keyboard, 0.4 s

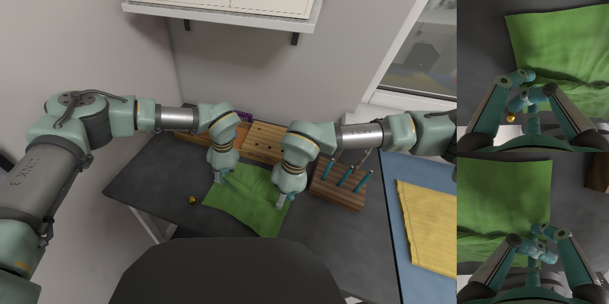R 160 544 315, 0 100 0, 57 0 -82, 23, tips 0 28 102, 4 2 145, -23 14 152. L -15 548 393, 1 100 1, 99 -1 11, 14, tips 0 -29 102, 5 -1 145, -10 -5 147. Base. Head -1 47. Camera 565, 0 74 68, 100 0 0

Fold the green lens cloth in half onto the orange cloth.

R> r1 w1 x15 L> x14
